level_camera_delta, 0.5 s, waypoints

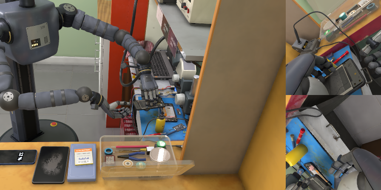R 16 860 1185, 94 -9 33, 14 98 -11, 26, tips 15 27 124, 21 68 126, 4 67 126, -12 68 122, -27 70 109. L 100 850 1231, 8 99 -14, -29 16 94, 60, tips 15 -13 124, 21 -87 125, 4 -89 126, -12 -77 121, -28 -80 109. Camera 1711, 6 55 83, 99 -10 0

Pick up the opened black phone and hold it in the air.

R525500509501500500490t500505500i500495499m500497499r500497500l500497500 L500500500500500500485t504465491i500523497m500514498r500501500
